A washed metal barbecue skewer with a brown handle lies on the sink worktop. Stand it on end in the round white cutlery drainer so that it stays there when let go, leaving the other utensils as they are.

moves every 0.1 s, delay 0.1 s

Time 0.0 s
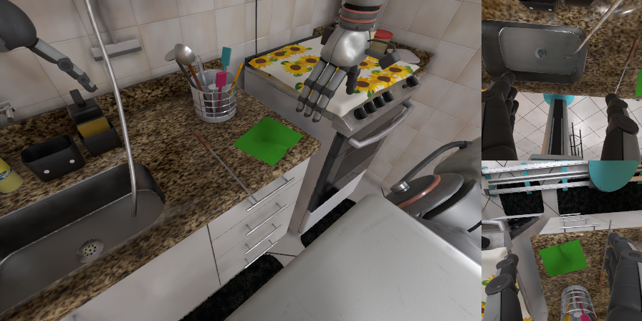C546 R551571365500600500420500440126t500425645i523574647m500574647r477574647e621514320 L414555342500600500580500560126t500576645i523426647m500426647r477426647e392511263

hold
B500500506
B500500521
B500500538
B500500545
B500500540
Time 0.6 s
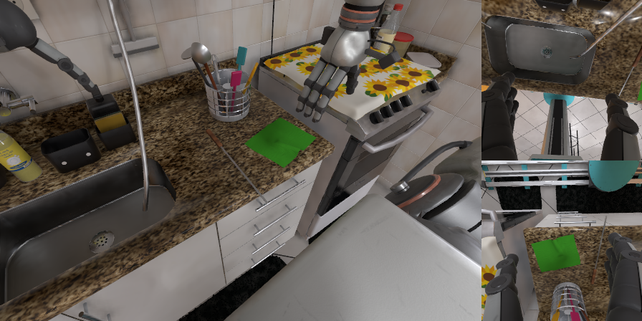C546 R551571365500600500420500440126t500425645i523574647m500574647r477574647e622514318 L414555342500600500580500560126t500576645i523426647m500426647r477426647e393511265

B500500525
hold
hold
hold
hold
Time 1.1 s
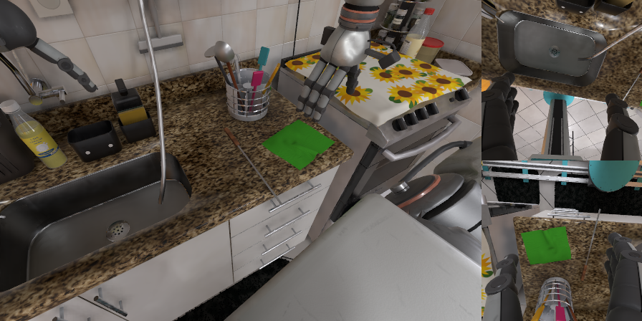C546 R551571365500600500420500440126t500425645i523574647m500574647r477574647e620514320 L414555342500600500580500560126t500576645i523426647m500426647r477426647e392511263

hold
hold
hold
hold
hold
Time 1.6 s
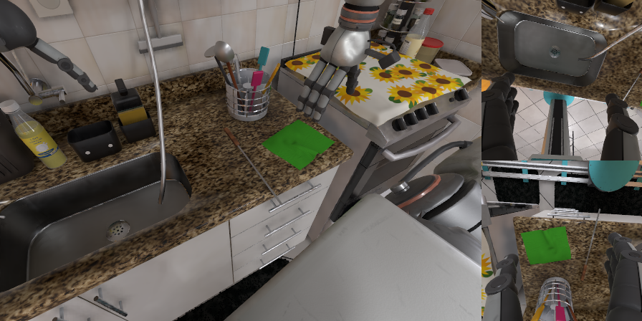C546 R551571365500600500420500440126t500425645i523574647m500574647r477574647e620514320 L414555342500600500580500560126t500576645i523426647m500426647r477426647e392511263

hold
R491506504t500505500i500495500m500495500r500495500
R482513509501501500500t500511500i500489500m500489500r500489500
R475517514501502501500t500511500i500489500m500489500r500489500
R470519516501502502500t500510499i500489499m500489499r500489499
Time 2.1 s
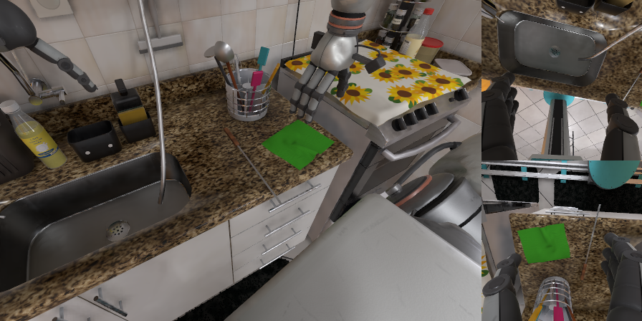C546 R546575368500600501419500441117t500432646i523566647m500566647r477566647e618514324 L414555342500600500580500560126t500576645i523426647m500426647r477426647e392511263

R469520516502502502500t500507499i500489499m500489499r500489499
R469519516503503501500t500506500i500489500m500489500r500489500
R468519516503503502500t500506500i500488500m500488500r500488500
R468519516502502502500t500507500i500487500m500487500r500487500
R469519517502502502500t500508500i500488500m500488500r500488500
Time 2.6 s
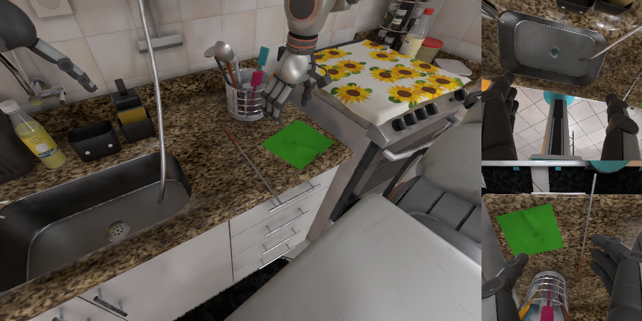C546 R529586377498600504416501445090t500442645i523549647m500549647r477549647e603509336 L414555342500600500580500560126t500576645i523426647m500426647r477426647e392511263

R469519517502503502500t500509499i500488500m500488500r500488500
R469519516502503502500t500510499i500488500m500488500r500488500
R470520516503503502500t500510500i500488500m500488500r500488500
R470521517503503502500t500511500i500488500m500488500r500488500
R470522516503503502500t500511500i500495500m500495500r500495500
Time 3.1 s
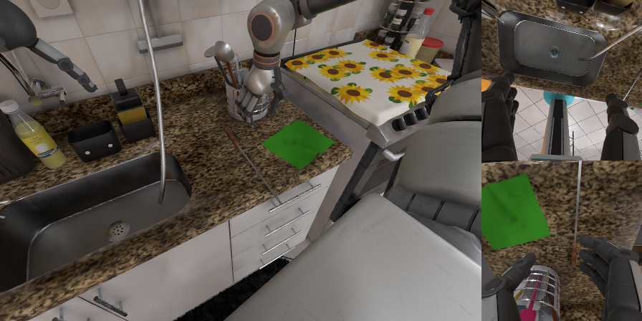C546 R512597387497600507413501450061t500453645i523532647m500532647r477532647e584505347 L414555342500600500580500560126t500576645i523426647m500426647r477426647e392511263

R472523515503503502500t500512500i500495500m500495500r500495500
R474523514503503503500t500512500
R480521511t500512500
R486516508502502502500t500503500i500497500m500497500r500497500
R493509504t500512497i500492498m500492498r500492498
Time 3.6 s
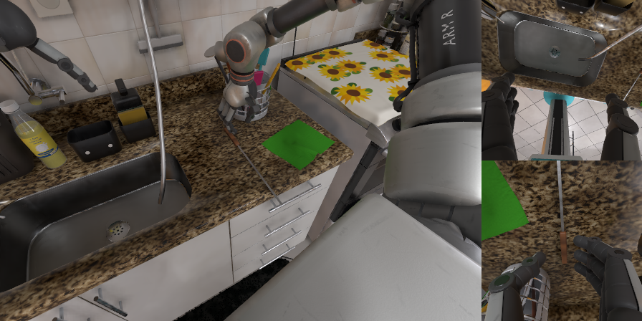C546 R499609394494599511411500454039t500469645i523525647m500525647r477525647e567509355 L414555342500600500580500560126t500576645i523426647m500426647r477426647e392511263

Rt500504500i500499500m500499500r500499500e499503502
R500500500t500509498i500497499m500497499r500497499
Rt500499501i500504501m500504501r500504501
R500501501
R498508505
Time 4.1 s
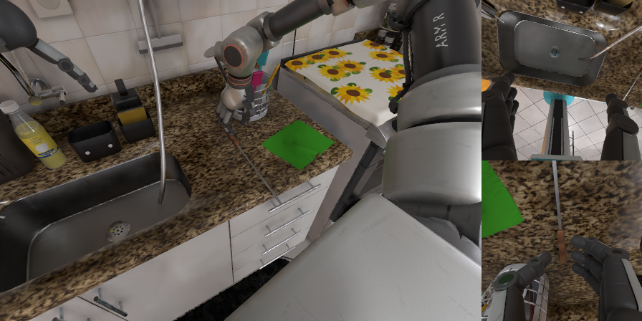C546 R497611395494599512411500455029t500475644i523523646m500523646r477523646e565510357 L414555342500600500580500560126t500576645i523426647m500426647r477426647e392511263

R496517508
R495523510
R495526509501500500500
R497526506
R499523503t500503500i500497500m500497500r500497500
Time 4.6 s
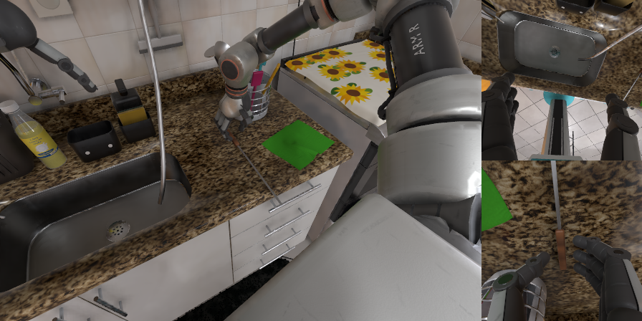C546 R495622399494599513411500455034t500473645i523525647m500525647r477525647e560515360 L414556342500600500580500560126t500576645i523426647m500426647r477426647e392511263

R500517501t500505500i500495500m500495500r500495500
R500512500
R500506500i500498500m500498500r500498500
Rt500512496i500494498m500494498r500494498
Rt500503499i500498499m500498499r500498499
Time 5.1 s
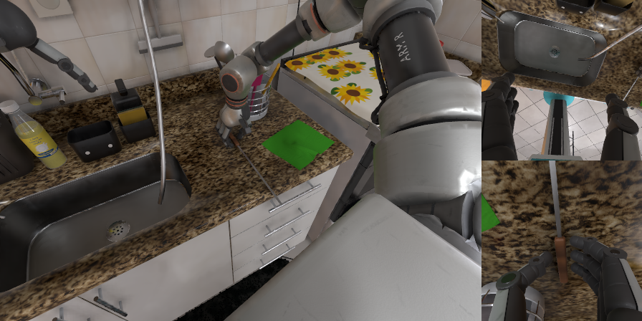C546 R495629399494599513411500455025t500478645i523520647m500520647r477520647e557519362 L414556342500600500580500560126t500576645i523426647m500426647r477426647e392511263

Rt500509497i500494499m500494499r500494499
Rt500496502i500502501m500502501r500502501
R500501500
R500503500
hold
hold
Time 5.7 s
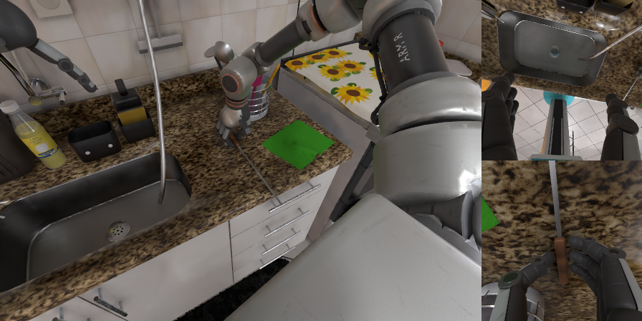C546 R495629399494599513411500455022t500480645i523518646m500519646r477519646e557520362 L414555342500600500580500560126t500576645i523426647m500426647r477426647e392511263

Rt500503500i500499501m500498500r500498500
R500500500t500505500i500497501m500496500r500496500
Rm500495500r500495500
Rt500505500i500495500m500495500r500495500
Rt500505500i500494500m500495500r500495500
Rt500501500i500494500m500500501r500495500
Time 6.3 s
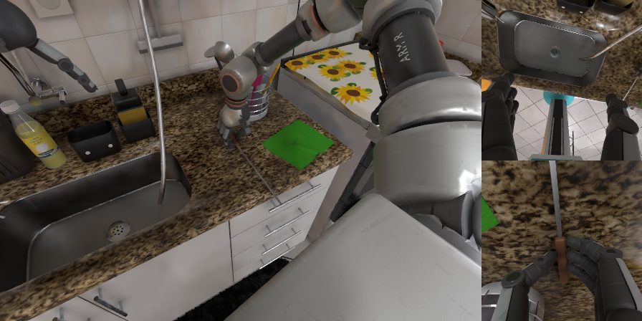C546 R495629399494599513411500455013t500484645i523515647m500515647r477514646e557520362 L414555342500600500580500560126t500576645i523426647m500426647r477426647e392511263

Ri500499500m500501500r500495500
Rt500507497i500496498m500496498r500498499
Rt500520491i500491496m500490496r500493497
Rt500517493i500492497m500492497r500495497
Rt500514494
R500499500t500512495e502503501
R501490500t500510496i500493497m500494498r500497499
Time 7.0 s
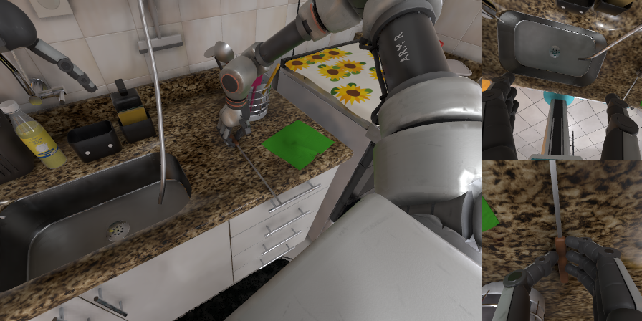C546 R495629399494599513411500455010t500486645i523514647m500514646r477510645e557520362 L414555342500600500580500560126t500576645i523426647m500426647r477426647e392511263

R502479499502499501500t500507497i500494497r500499500
R506467496505498504500i500498499m500498500
R511458494507498506500t500504498i500498500m500498500r500499500
R516454494509497508500t500505498i500498500
R520453496511497510500t500506498i500497500m500496499r500498500e552483474
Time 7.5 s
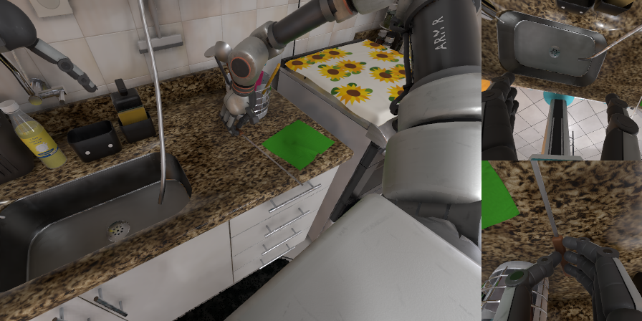C546 R499613398486597521412498453001t500492642i523510645m500510646r477509645e567512357 L414556342500600500580500560126t500576645i523426647m500426647r477426647e392511263

R523454499512497510500t500505498i500497499m500497499r500497499e557492472
R525455502512497510500t500505498i500497499m500496499r500497499
R525456506512497510500t500498503i500499501m500498501r500499501
R524456508512496510500i500499502
R523456511513496510500t500498503i500499502m500496501r500499502
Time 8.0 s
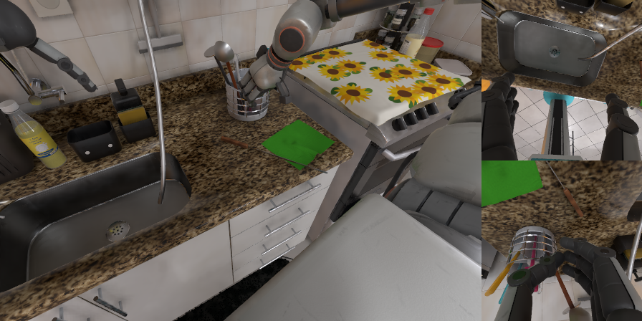C546 R511587399466585541416493446000t500494643i523507645m500509646r477507645e598509341 L414555342500600500580500560126t500576645i523426647m500426647r477426647e392511263

R523456514513497510500t500501502i500497501m500495500r500497501
R517467512510498508500t500509496i500495498m500494497r500496498
R507485507t500521489i500489495m500487494r500489495
Ri500490495
Rt500511494i500496498m500489496r500496499
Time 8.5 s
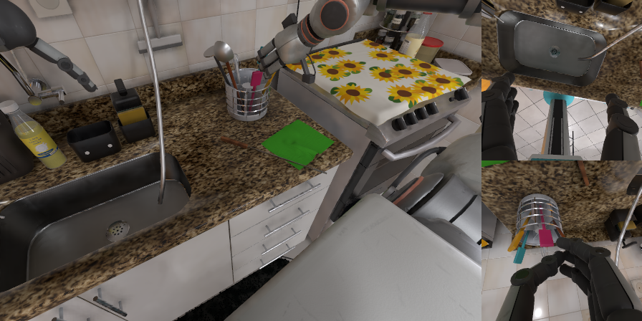C546 R519571404454572552420491441000t500498643i523500644m500509647r477500644e617523331 L414555342500600500580500560126t500576645i523426647m500426647r477426647e392511263

Rt500502499i500503502m500492497r500504502
Rt500496501i500507504m500494498r500507504
Ri500506503m500495498r500506503
R499505493499499498500t500494501i500507502m500499499r500507502
R496511485498497496500t500486501i500514502m500509500r500514502
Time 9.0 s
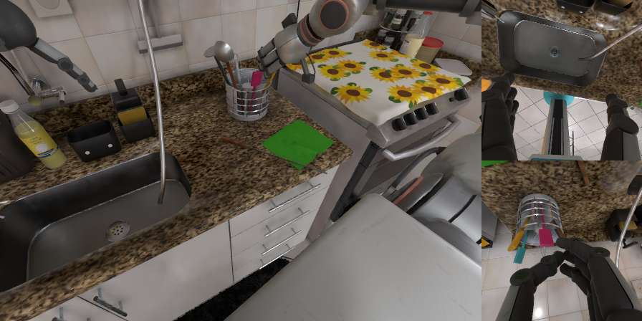C546 R519571404454572552420492441000t500495644i523502646m500509648r477503646e616522331 L414555342500600500580500560126t500576645i523426647m500426647r477426647e392511263

R495513483496496495500t500479501i500520501m500516500r500517501
R495513485495495493500t500481500i500518500m500516499r500518500
R495514488495494492500t500487500m500511499
R494515490495493492500i500506500m500505500
R493516491494493493500i500503500
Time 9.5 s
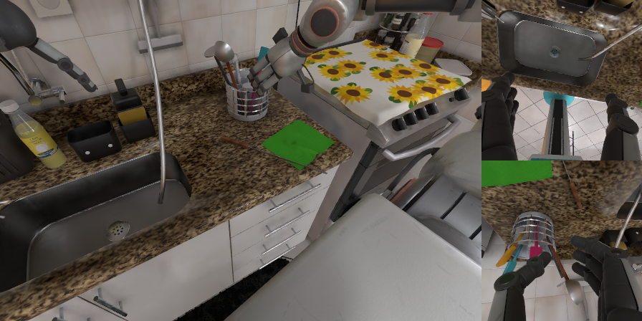C546 R516579396459581542425496434033t500474645i523523646m500525647r477523647e614519333 L414555342500600500580500560126t500576645i523426647m500426647r477426647e392511263

R494516492494494493500t500499500m500499500
R494516493495494492500m500499500
R493517494495494492500
R492518495495494492500
R493518497495494492500
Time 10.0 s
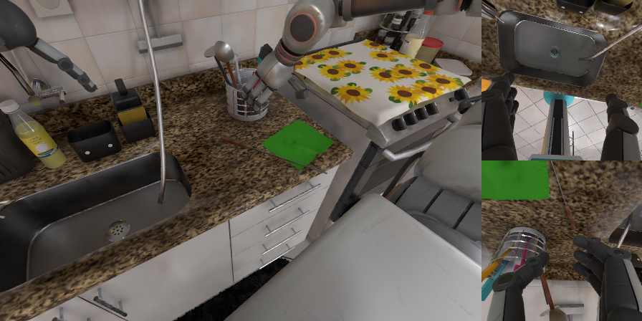C546 R513588391468590529433500426035t500473645i523525647m500525647r477525646e605514339 L414555342500600500580500560126t500576645i523426647m500426647r477426647e392511263

R493519498495494493500
R493519498495494493500
R493518500495494492500
R493518500495494492500
R492518501495494493500
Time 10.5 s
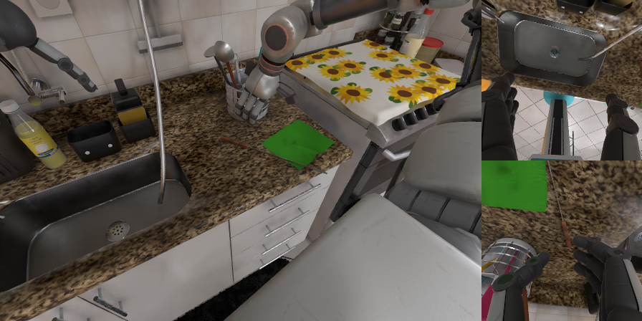C546 R509598390479596517442501419035t500473645i523525647m500525647r477525646e592511346 L414555342500600500580500560126t500576645i523426647m500426647r477426647e392511263

R492518502495494493500
R493517503495494492500
R493516503495494492500
R493516503495495494500
R494515503497496495500
